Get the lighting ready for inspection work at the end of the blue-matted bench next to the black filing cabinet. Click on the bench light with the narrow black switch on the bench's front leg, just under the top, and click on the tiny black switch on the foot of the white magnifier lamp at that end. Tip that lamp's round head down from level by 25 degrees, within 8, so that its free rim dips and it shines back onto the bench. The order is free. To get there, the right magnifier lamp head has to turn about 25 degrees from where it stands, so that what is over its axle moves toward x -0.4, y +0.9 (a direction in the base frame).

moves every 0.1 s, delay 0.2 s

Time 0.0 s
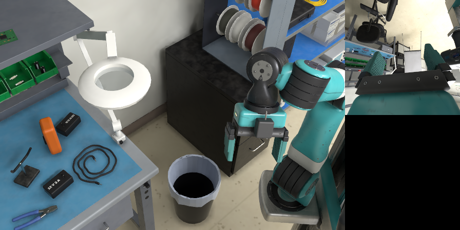C549 R538669369492590457599510503094e593658414

hold
R499500501
R496501503502501501500
R489504508504502502500
R482506514506503504500
R475508520509504505500
R469509527511506507500
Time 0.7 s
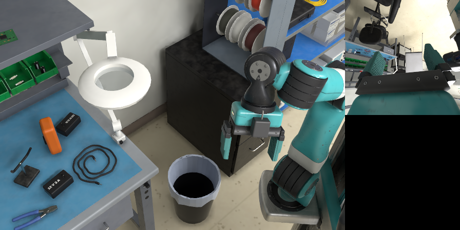C549 R535670372490591461599512501094e594658413

R464510533513507508500
R460511539515507510500
R458510544516507510500
R456510550516507511500
R457510554515506511500
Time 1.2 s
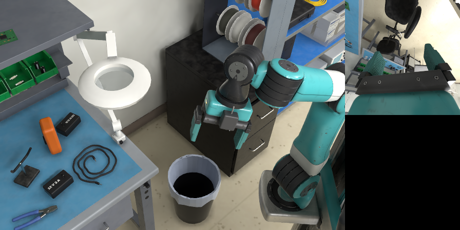C549 R518675388474595483597525495094e593658411

R457509556515505512500
R460509557514505512500
R465509557512504512500
R468510555510503512500
R474510552507502512500
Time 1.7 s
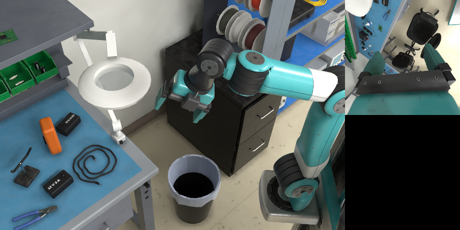C549 R498679413458590508590542495094e591658408

R478509549505502513500
R483509545502501512500
R488508538500500511500
R492508534499500511500
R496507529498500510500
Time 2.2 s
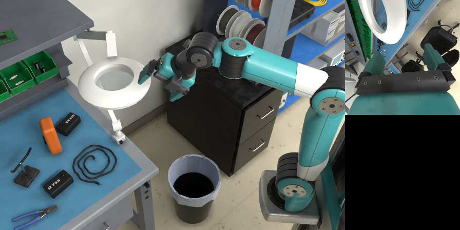C549 R485684439441579519580560497094e588658408

R499505523498500509500
R500504519497500508500
R501503514497500507500
R501502511497500505500
R501501507498500504500
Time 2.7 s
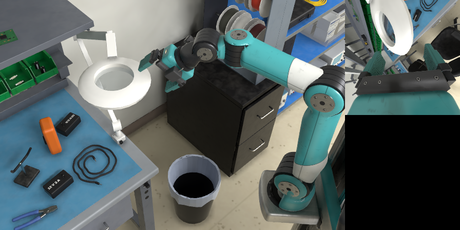C549 R483687453429569516569572495094e586658408

hold
hold
hold
R497504501
R492510503
R484519505
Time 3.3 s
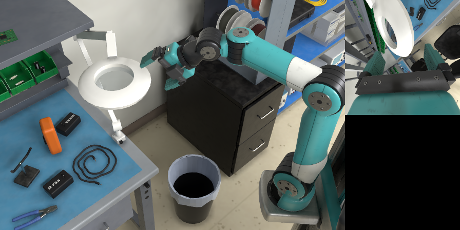C549 R483688456425565514564576493094e586658409

R479523506500501500500
R478523506
R480519505
R484514504
R489509502
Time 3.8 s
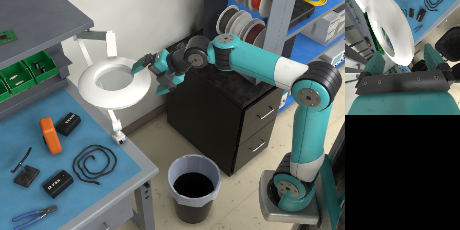C549 R475697458425565515564576492094e579659413

R495504500
hold
hold
R500500500500500500460
R500500500500500500460
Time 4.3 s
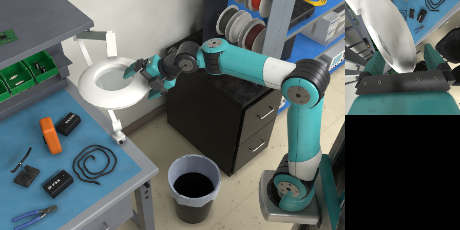C549 R470701459425565515564576492094e575659416

R500500500500500500460
R500500500500500500460
R501500500500500500490
R500500500500500499490
R500501501500500498490
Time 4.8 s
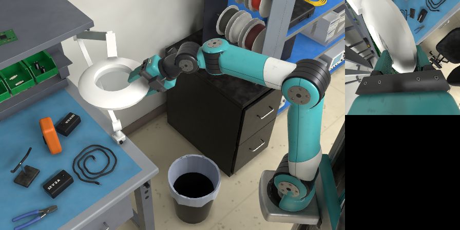C549 R470701459425564515564577492056e575659416

R500504501502500498500
R499508502504500498500
R498516504507500499500
R498523506510500500500
R497527508512500500500
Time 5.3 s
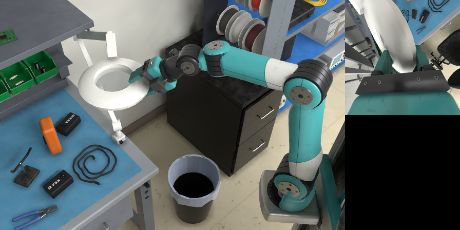C549 R470701459423562516562578493055e576659415

R496528510513500500500
R496529511514500500500
R495528512514501500500
R495526513513501500500
R495524513512501500500
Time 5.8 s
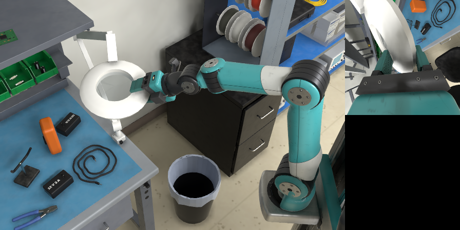C549 R469713463419551528555582512054e574659415

R496518511508502499490
R496513509505502498500
R497508506
R498505504501502496500
hold
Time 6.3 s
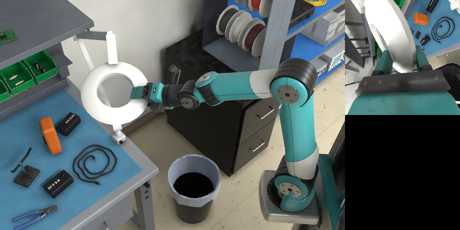C549 R468722467416540536551582526054e568661418

hold
hold
hold
R498503503500502496540
hold
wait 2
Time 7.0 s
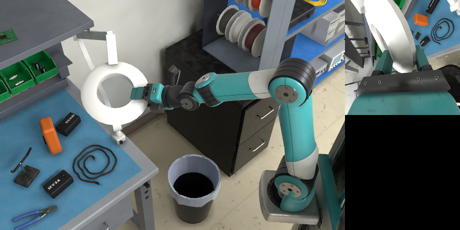C549 R468723467416540537551582527057e568661419

hold
hold
R503499498
R508497496
R518495491499500500500
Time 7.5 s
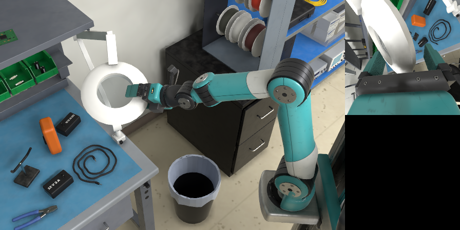C549 R467724468418543538554580526094e567661419

R529494486498501498500
R538500483496502495500
R539512483492504490500
R532528487489506487460
R519541493488508487460
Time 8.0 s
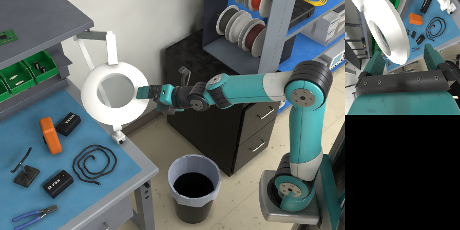C549 R476722464419545538556579524094e578659413

R508552499488509487460
R501556503489510488460
R496557507490510490460
R491555511491510492460
R487551514492509495472
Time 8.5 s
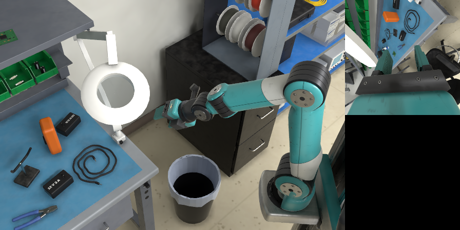C549 R487743460438569536574567499050e573659415

R482548517494508498500
R477544522496507501500
R472542525497507504500
R471539527497507506500
R471537527498507506500
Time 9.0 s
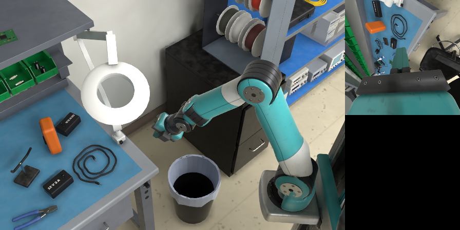C549 R479770468449578535577560479000e548670427

R470537527498507506500
R469537526498506506500
R470536527499506506500
R470537527499507506500
R471535526499507506500
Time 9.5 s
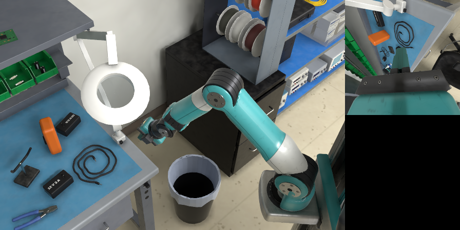C549 R464790482446575538568565467000e529688440

R473532524498506505500
R478526520499504504500
R485516513500503503500
R492507507
hold
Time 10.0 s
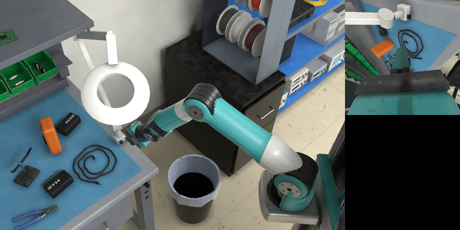C549 R450808495445572542558570458000e518710448

R499500500500500501500
hold
R500500500
R500502500
R500508500e500509500
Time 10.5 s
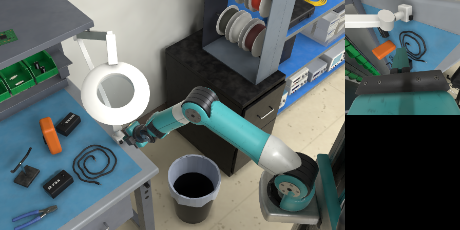C549 R448810496444571543556571457000e516714449

R500517500e501517500
R500524500e500524500
R500525500e499525501
R500525500e499525501
R500521500e500521500
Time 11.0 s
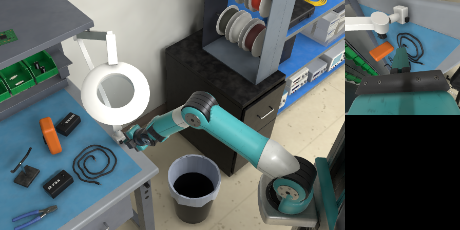C549 R448817496444571543556571457000e516720449

R500511500e502513499
hold
hold
hold
hold
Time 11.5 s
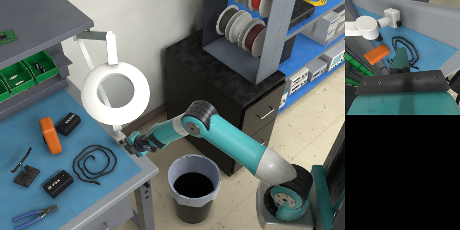C549 R448825496444570543556571457000e517729449

hold
R497504502500501500500
R493509505500503500500
R487516509500506500500
R481522513500509500500
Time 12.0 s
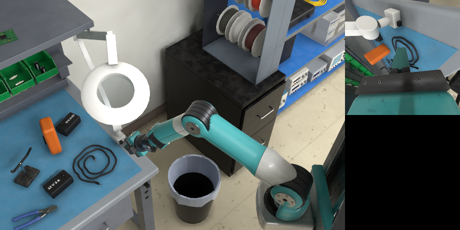C549 R448826497444570543556571457000e516729449

R475528517500511500500
R473531519500512500500
R477528517500509500500
R483522514500505500500
R489516512
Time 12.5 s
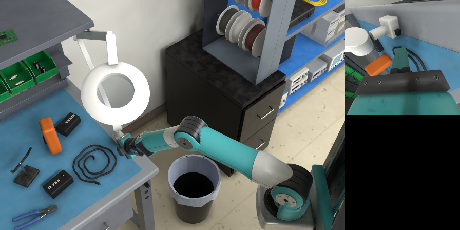C549 R439836503450571550550571449000e510750448

R494511508
R500504506
R504501506
R507500507
R508500507
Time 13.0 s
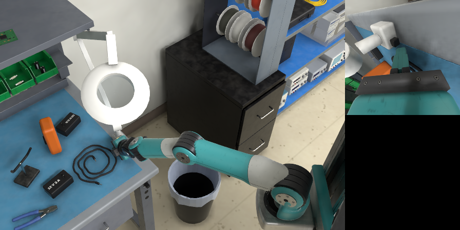C549 R432845509454571553546570446000e509766448

R509500507
R508500507
hold
hold
hold
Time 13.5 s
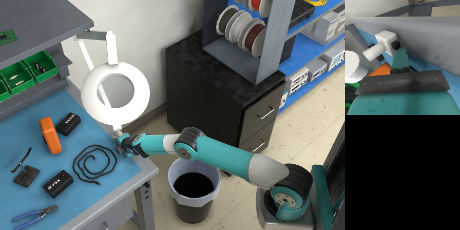C549 R435845512454571553546571446000e511764451

R503495496
R507490491
R514483482501500500500
R520482473502499500500
R528485464504498500500
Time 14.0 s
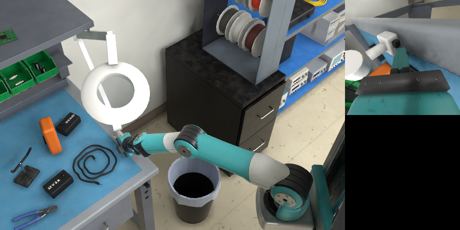C549 R437844512454571553546570446000e511759451

R534494459506498500500
R537499456507497500500
R536500457508497501500
R537500457508497501500
R536500457508497501500
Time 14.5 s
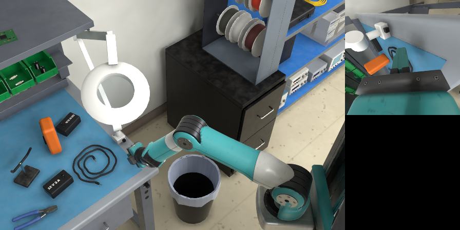C549 R452838493452566557548575454000e510739442

R537504457508497501500
R534511459508497501500
R528526466507498502500
R520540476507499503500
R512552486506499504500
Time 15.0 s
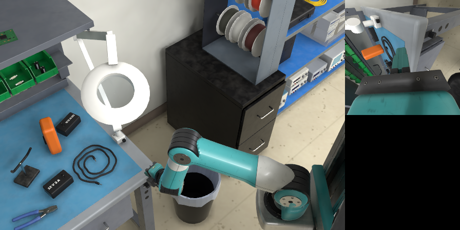C549 R471839471447557563548581467000e504738425

R505556494505500504500
R501556498504500504500
R500555499504500504500
R495548506503500504500
R489538515502500503500
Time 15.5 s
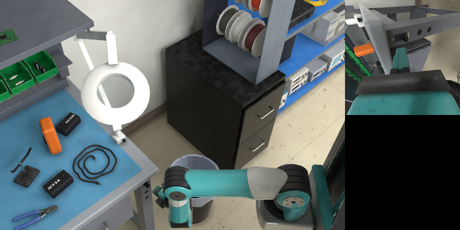C549 R477861465443548567544586475000e500772415

R482522522
R479508524
R482500520500500500500
R489500513
R494499506
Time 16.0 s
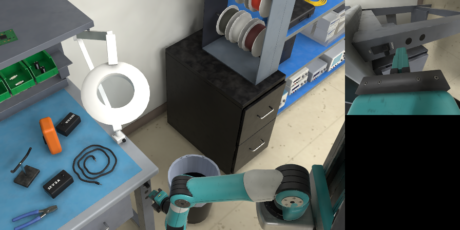C549 R470880472441542569539589479000e505789421

hold
hold
hold
R500496500
R500491500
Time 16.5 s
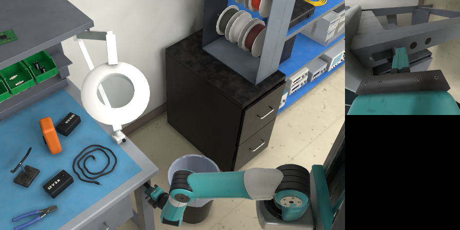C549 R467880476441543569540589479000e505789424

R500488500499501501500
R500487499
R500487500
R500488500500500501500
R500493500
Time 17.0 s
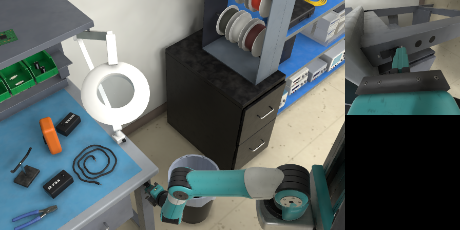C549 R467875476441543569539589477000e504784424

hold
hold
R503499496
R507500492
R514501483
R521502476499500498540
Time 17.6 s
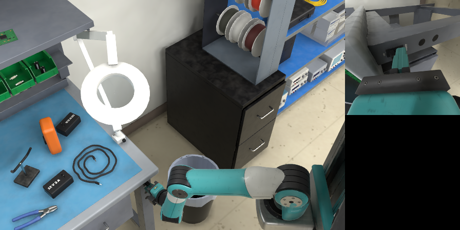C549 R467873475441543569538590477000e503782424

R526499469496500495540
R528495468493499492540
R526493470491499490540
R521494475492499490540
R515495482494499493525
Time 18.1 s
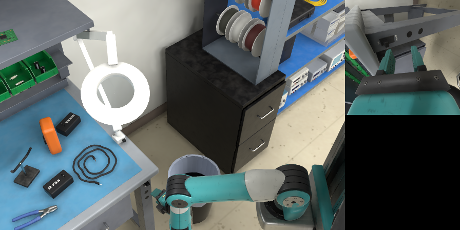C549 R477873464443548567542587474040e501779414

R510497489496500495500
R505499495
hold
hold
hold
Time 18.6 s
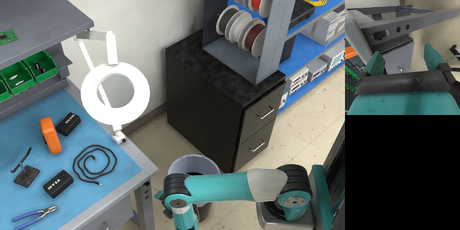C549 R485870454449562560553577466094e500769409

hold
hold
hold
hold
hold
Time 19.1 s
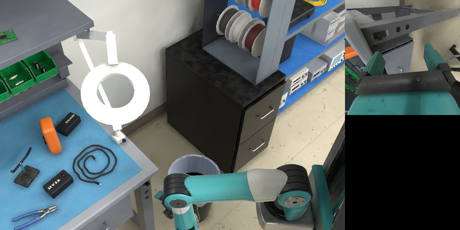C549 R485870454449562560553577466094e500769409

hold
hold
hold
hold
hold
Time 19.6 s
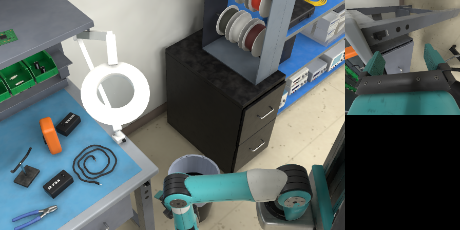C549 R485870454449562560553577466094e500769409

done
